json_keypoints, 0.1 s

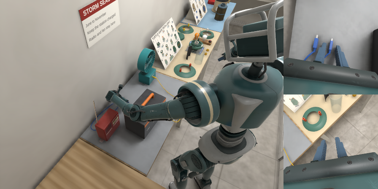R 481 -374 234, 57 4 -82, 7 -100 1, 26. L 562 353 16, 29 -51 -81, -87 -49 0, 26. Base. Camera -282 587 1053, 62 -26 -74, -40 -92 -1
{"right": {"points": [412.1, -378.2, 331.8, 479.3, -350.6, 233.5, 482.7, -396.5, 233.7]}, "left": {"points": [527.2, 413.9, 113.0, 542.0, 341.6, 15.6, 581.8, 364.3, 15.6]}, "base": [0.0, 0.0, 0.000]}

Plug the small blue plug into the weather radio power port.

{"right": {"points": [412.2, -378.3, 331.8, 479.3, -350.7, 233.5, 482.8, -396.6, 233.8]}, "left": {"points": [527.3, 413.8, 112.9, 553.5, 347.9, 15.6, 570.8, 357.8, 15.6]}, "base": [0.0, -0.1, 0.000]}
